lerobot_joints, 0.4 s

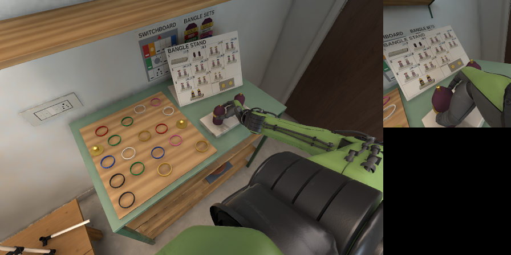R joints -26 61 95 -20 129, 468 -480 97, 64 38 -67, 52 -86 1, 37, tips 16 11 124, 15 81 125, 6 45 63, -10 43 56. Torso joints 739. Base. Head -37 53. Camera 109 -44 706, 48 -36 -80, -60 -80 0
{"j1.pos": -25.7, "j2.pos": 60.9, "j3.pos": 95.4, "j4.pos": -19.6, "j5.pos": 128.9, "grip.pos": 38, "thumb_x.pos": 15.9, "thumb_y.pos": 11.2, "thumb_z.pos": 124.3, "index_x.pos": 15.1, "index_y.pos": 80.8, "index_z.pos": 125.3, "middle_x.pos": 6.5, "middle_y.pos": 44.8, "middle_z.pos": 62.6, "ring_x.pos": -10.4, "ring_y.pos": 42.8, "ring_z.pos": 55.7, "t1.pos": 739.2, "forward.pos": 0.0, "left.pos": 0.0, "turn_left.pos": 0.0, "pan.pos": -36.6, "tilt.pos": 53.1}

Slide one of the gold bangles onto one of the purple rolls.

{"j1.pos": -20.6, "j2.pos": 51.6, "j3.pos": 90.4, "j4.pos": -19.9, "j5.pos": 120.6, "grip.pos": 22, "thumb_x.pos": 16.8, "thumb_y.pos": 22.5, "thumb_z.pos": 123.3, "index_x.pos": 15.4, "index_y.pos": 70.9, "index_z.pos": 124.6, "middle_x.pos": 6.5, "middle_y.pos": 44.8, "middle_z.pos": 62.5, "ring_x.pos": -10.3, "ring_y.pos": 42.9, "ring_z.pos": 55.6, "t1.pos": 739.3, "forward.pos": 0.0, "left.pos": 0.0, "turn_left.pos": 0.0, "pan.pos": -36.5, "tilt.pos": 53.1}
